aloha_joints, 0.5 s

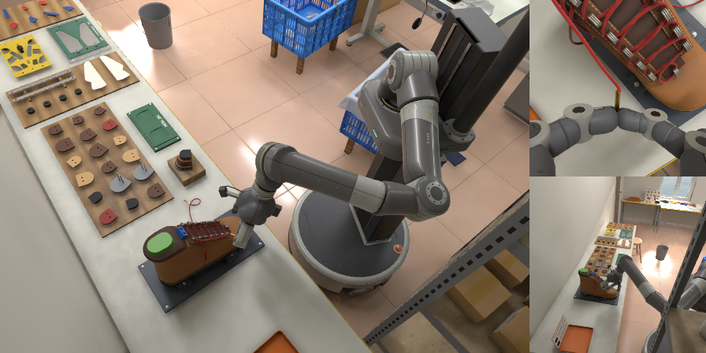R joints -81 105 -102 106 -25 -109 -52, 626 311 156, 37 20 -91, -32 -89 -32, 0, tips 0 -11 158, 30 100 173, 0 8 160, -30 100 174. Torso joints 866. Base. Camera 701 771 1128, -16 -55 -82, -98 21 5
[-1.412, 1.836, -1.787, 1.858, -0.432, -1.901, -0.910, 0.00, 0.000, -0.011, 0.158, 0.030, 0.100, 0.173, 0.000, 0.008, 0.160, -0.030, 0.100, 0.174, 0.866, 0.000, 0.000, 0.000]

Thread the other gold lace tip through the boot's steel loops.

[-1.480, 1.821, -1.632, 2.026, -0.501, -1.905, -1.768, 0.00, 0.000, -0.009, 0.156, 0.030, 0.101, 0.173, 0.000, 0.003, 0.157, -0.030, 0.101, 0.174, 0.866, 0.000, 0.000, 0.000]
